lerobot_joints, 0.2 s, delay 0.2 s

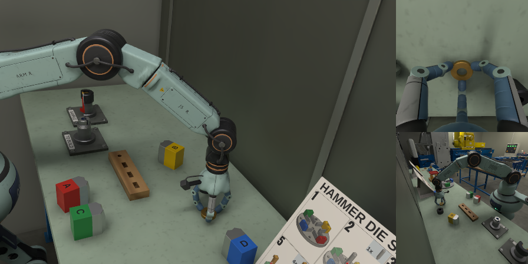R joints 23 55 63 4 54 -91, 574 -252 14, 0 0 -100, 41 91 0, 40, tips 0 -28 146, 24 14 146, -24 14 146. Torso joints 274. Base. Camera 178 -982 728, 36 80 -49, 93 -35 11
{"j1.pos": 22.8, "j2.pos": 55.3, "j3.pos": 63.3, "j4.pos": 3.7, "j5.pos": 54.4, "j6.pos": -90.6, "grip.pos": 28, "thumb_x.pos": 0.0, "thumb_y.pos": -28.1, "thumb_z.pos": 145.8, "index_x.pos": 23.9, "index_y.pos": 13.9, "index_z.pos": 145.9, "middle_x.pos": -23.9, "middle_y.pos": 14.0, "middle_z.pos": 145.7, "t1.pos": 273.8, "forward.pos": 0.0, "left.pos": 0.0, "turn_left.pos": 0.0}

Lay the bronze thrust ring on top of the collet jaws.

{"j1.pos": 22.9, "j2.pos": 53.4, "j3.pos": 63.8, "j4.pos": 3.5, "j5.pos": 55.7, "j6.pos": -90.5, "grip.pos": 17, "thumb_x.pos": 0.0, "thumb_y.pos": -21.5, "thumb_z.pos": 143.8, "index_x.pos": 15.1, "index_y.pos": 8.1, "index_z.pos": 142.1, "middle_x.pos": -16.2, "middle_y.pos": 9.5, "middle_z.pos": 143.0, "t1.pos": 273.8, "forward.pos": 0.0, "left.pos": -0.1, "turn_left.pos": 0.0}
